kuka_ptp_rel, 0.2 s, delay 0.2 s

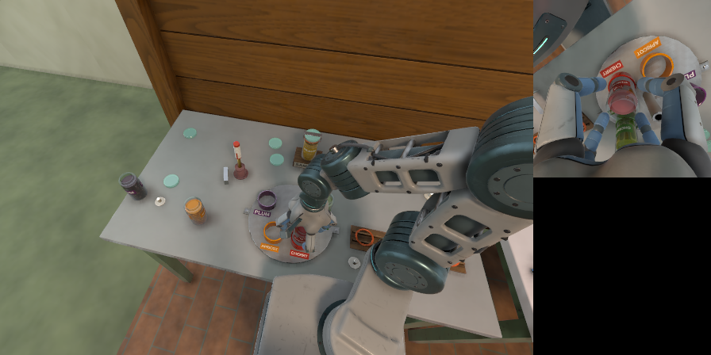R joints 21 -87 -5 148 0 37 51, 302 138 103, 0 0 -100, 97 26 0, 76, tips 0 -47 157, 47 0 157, 0 47 157, -47 0 157. Torso joints 595. Base. Camera 10 180 756, 56 13 -82, 23 -97 0

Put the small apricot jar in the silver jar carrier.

PTP_REL {A1 -1.16, A2 -0.03, A3 -2.58, A4 -3.61, A5 0.01, A6 6.28, A7 0.16}
GRIP(75.3)
